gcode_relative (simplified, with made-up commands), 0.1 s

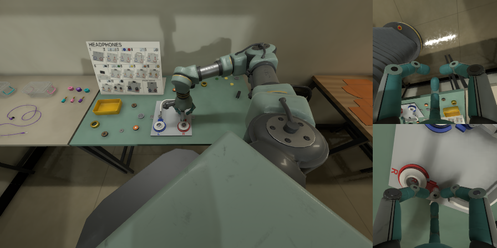R 409 -318 43, 0 0 -100, 70 -72 0, 26, tips 0 -21 132, 18 10 132, -18 10 132. L 314 369 199, 0 0 -100, 42 91 0, 22, tips 0 19 133, 17 -10 132, -17 -9 133. Base. Head -41 55. Camera 78 -47 584, 42 -37 -82, -66 -75 0

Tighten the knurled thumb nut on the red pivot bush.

T1 G91 G1 X-0.2 Y0.9 Z-1.4 A0.0 B0.1 C7.0 S25.4
T2 G91 G1 X0.0 Y0.0 Z0.0 A0.0 B0.0 C0.0 S22.4
